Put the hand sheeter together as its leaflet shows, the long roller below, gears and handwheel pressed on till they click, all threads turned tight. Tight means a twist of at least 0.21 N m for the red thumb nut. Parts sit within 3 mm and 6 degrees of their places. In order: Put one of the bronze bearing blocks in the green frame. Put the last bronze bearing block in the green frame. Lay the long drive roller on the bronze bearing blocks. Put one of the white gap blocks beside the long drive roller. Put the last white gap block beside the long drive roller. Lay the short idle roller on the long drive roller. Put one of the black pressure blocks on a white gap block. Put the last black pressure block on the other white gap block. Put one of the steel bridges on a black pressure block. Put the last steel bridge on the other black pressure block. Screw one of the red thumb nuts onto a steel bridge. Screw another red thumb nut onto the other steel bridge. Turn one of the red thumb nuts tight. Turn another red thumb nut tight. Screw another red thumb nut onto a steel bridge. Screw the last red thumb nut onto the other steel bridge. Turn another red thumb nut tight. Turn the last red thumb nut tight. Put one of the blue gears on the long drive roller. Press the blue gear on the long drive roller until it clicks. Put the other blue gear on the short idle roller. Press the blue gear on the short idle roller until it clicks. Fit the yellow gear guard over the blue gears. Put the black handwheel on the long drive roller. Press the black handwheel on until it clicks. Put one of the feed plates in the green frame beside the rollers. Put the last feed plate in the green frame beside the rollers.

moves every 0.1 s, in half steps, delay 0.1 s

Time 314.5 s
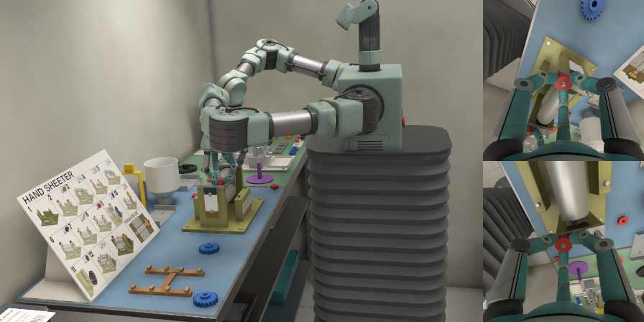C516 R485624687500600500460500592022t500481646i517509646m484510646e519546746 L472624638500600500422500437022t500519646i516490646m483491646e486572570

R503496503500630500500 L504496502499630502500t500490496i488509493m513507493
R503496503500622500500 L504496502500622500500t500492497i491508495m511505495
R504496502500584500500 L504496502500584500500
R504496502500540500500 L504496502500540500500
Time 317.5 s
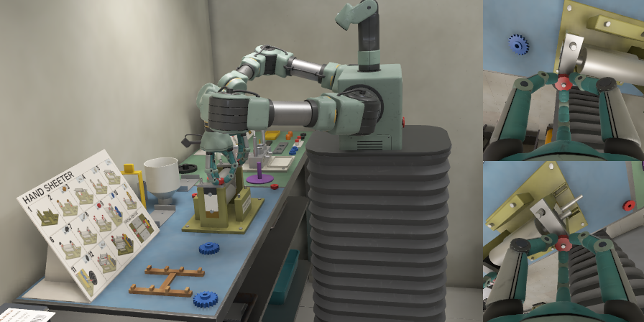C516 R485624687500600500599500517021t500482646i516509646m484509646e518552748 L472624638500600500459500591021t500518646i515490646m483491646e487561570

R506494502500554500500 L504494502500552500500
R506494502500552500500 L504494502500552500500i478518484m526511484
R505494504500552500500t500519490i473490484 L504494502500552500500
R505494504500552500500 L504494502500550500500
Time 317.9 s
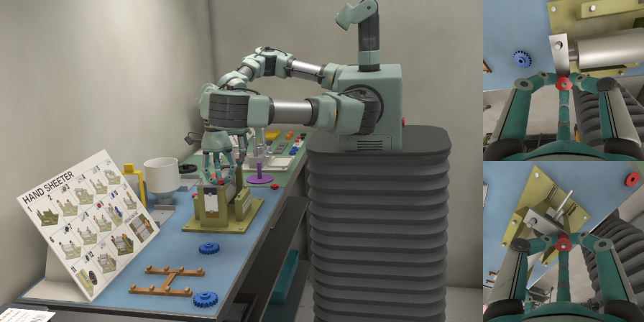C516 R485624687500600500599500484021t500482646i516508646m484510646e518553749 L472624639500600500491500600021t500518646i515490646m483492646e487559570

R506494502500554500500 L504494502499550502500i479519484
R506494502500554500500 L506494502499552502500
R506494502500546500500i472492483m521482484 L506494502500546500500i480520484m528509484
R506494502500534500500 L504494502500534500500
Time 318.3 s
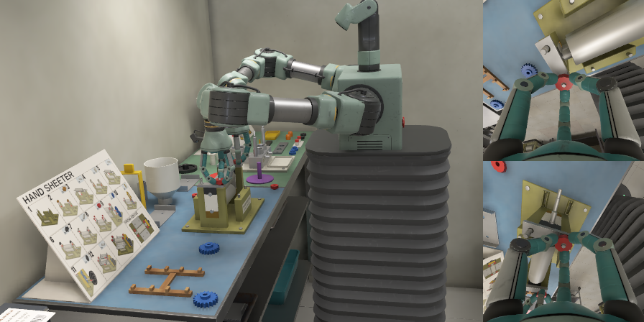C516 R485624687500600500588500453021t500482646i517507646m485511646e517554749 L472624639500600500523500597021t500519646i514490646m482493646e487558570

R506494502500524500500i471494483m520480484 L504494502500524500500
R506494502500520500500 L506494502500520500500
R504496502500494500500 L504496502500494500500
Li481521484m528508484
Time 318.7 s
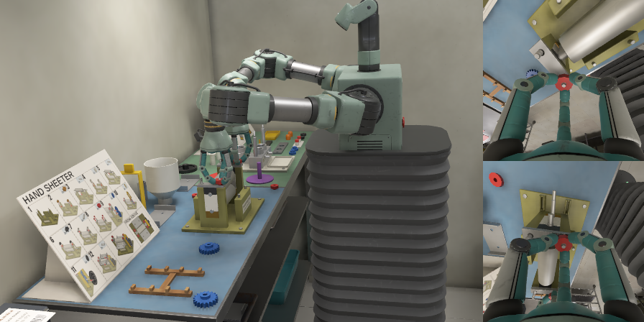C516 R485624687500600500580500441021t500482646i517507646m485511646e517555749 L472624639500600500537500593021t500519646i514490646m482492646e487557570

Ri470495483m520479484
R504496502 L504496502
hold
Rt500511495i484495492m513489492 L504496502500510500500
Rt500501500i498499500m501499500 L504496502500528500500
